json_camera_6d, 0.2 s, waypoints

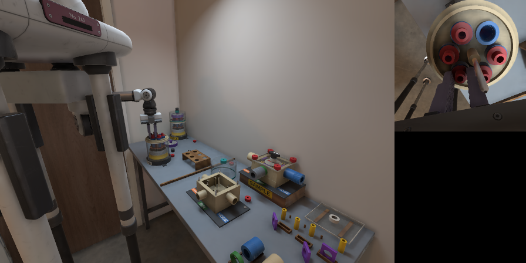R -251 19 1000, 2 95 30, 95 -11 29, 20. Base. Camera 491, -2 -95 -31
{"arm": {"position": [-0.251, 0.019, 1.000], "rotation": [-0.308, -0.284, 0.908, 0.951, -0.113, 0.287], "gripper": 0.020}, "base": [0.000, 0.000, 0.000]}

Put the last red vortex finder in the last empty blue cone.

{"arm": {"position": [-0.250, 0.002, 0.995], "rotation": [-0.308, -0.284, 0.908, 0.951, -0.113, 0.287], "gripper": 0.029}, "base": [0.000, 0.000, 0.000]}
